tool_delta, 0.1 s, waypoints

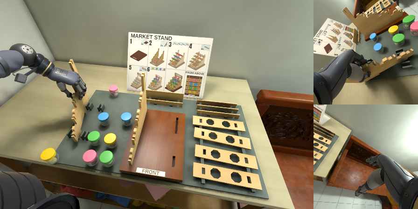R 554 226 71, 0 100 0, 38 0 93, 96, tips 15 -12 123, 21 106 124, 4 106 125, -13 107 122, -28 104 102. L -344 453 483, 0 100 0, -99 0 -14, 12, tips 15 -33 124, 21 -61 125, 4 -59 125, -13 -59 122, -28 -61 109. Base. Head 22 46. Camera 1374, 0 72 69, 100 0 0

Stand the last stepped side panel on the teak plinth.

R499499500 L500500500500500500493t500496500i500504500m500505500r500505500l500506500 E497500
